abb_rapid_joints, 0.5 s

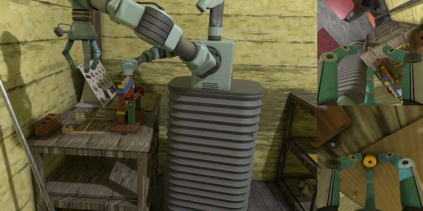R joints 90 34 -108 92 -116 86 -97, 528 -183 793, 0 0 -100, 66 -75 0, 41, tips 0 -28 147, 25 14 146, -25 14 146. L joints 141 64 -120 84 -125 140 -26, 429 480 1120, 0 0 -100, 99 17 0, 60, tips 0 38 147, 33 -19 147, -32 -19 146. Torso joints 301. Base. Camera -33 1277 1253, 23 -93 -29, -97 -25 3
T_ROB_R: MoveAbsJ [90.0,33.6,-107.7,92.0,-115.5,85.7,-97.4], vmax, fine, tool0;
T_ROB_R: g_MoveTo 40.9;
T_ROB_R: Set_thumb [0.0,-28.4,146.7];
T_ROB_R: Set_index [24.9,14.2,146.5];
T_ROB_R: Set_middle [-24.5,14.2,146.2];
T_ROB_L: MoveAbsJ [140.9,63.8,-119.7,84.4,-124.5,139.8,-26.0], vmax, fine, tool0;
T_ROB_L: g_MoveTo 60.0;
T_ROB_L: Set_thumb [0.0,38.3,146.7];
T_ROB_L: Set_index [33.0,-19.3,146.6];
T_ROB_L: Set_middle [-32.4,-18.8,146.4];
Set_torso [300.7];
Set_base [0.0,0.0,0.0];

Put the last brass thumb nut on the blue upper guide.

T_ROB_R: MoveAbsJ [89.2,33.5,-107.8,91.7,-115.9,85.0,-97.1], vmax, fine, tool0;
T_ROB_R: g_MoveTo 24.0;
T_ROB_R: Set_thumb [0.0,-18.1,146.8];
T_ROB_R: Set_index [17.0,10.2,146.5];
T_ROB_R: Set_middle [-18.7,11.1,146.2];
T_ROB_L: g_MoveTo 59.9;
T_ROB_L: Set_thumb [0.0,38.4,146.7];
T_ROB_L: Set_index [33.2,-20.0,146.2];
T_ROB_L: Set_middle [-32.4,-19.5,146.3];
